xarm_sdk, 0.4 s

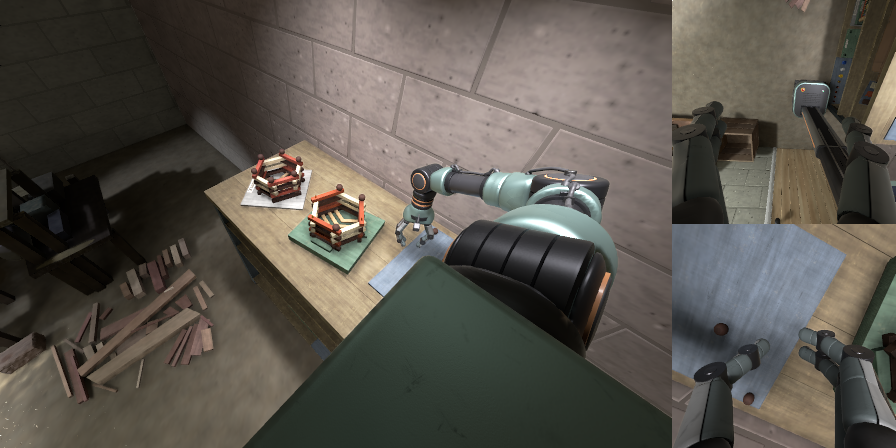R 291 -589 984, -13 15 -98, 88 48 -5, 32, tips 0 -25 146, 12 24 147, -12 24 147. L 381 352 1441, 0 0 -100, 0 -100 0, 126, tips 0 75 145, 12 -74 147, -12 -74 147. Base. Head -45 50. Camera 108 -55 1683, 45 -45 -77, -71 -71 0
right.set_servo_cartesian([290.8, -589.4, 984.1, -177.3, -11.1, 118.1])
right.set_gripper_position(214)
right.move_thumb(0.0, -24.7, 145.8)
right.move_index(11.5, 24.1, 146.8)
right.move_middle(-11.5, 24.2, 146.7)
left.set_servo_cartesian([381.1, 351.6, 1441.0, 180.0, 0.2, 0.0])
left.set_gripper_position(850)
left.move_thumb(0.0, 75.1, 145.4)
left.move_index(11.5, -74.1, 146.5)
left.move_middle(-11.5, -74.1, 146.5)
base.move(0.0, 0.0, 0.0)
head.move(-44.9, 50.1)

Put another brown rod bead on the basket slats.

right.set_servo_cartesian([203.0, -637.3, 939.8, -178.6, -10.2, 118.3])
right.set_gripper_position(216)
right.move_thumb(0.0, -24.8, 145.7)
right.move_index(11.5, 24.3, 146.8)
right.move_middle(-11.5, 24.4, 146.7)
left.set_servo_cartesian([379.4, 351.2, 1441.4, 180.0, 0.2, 0.0])
head.move(-44.8, 50.0)
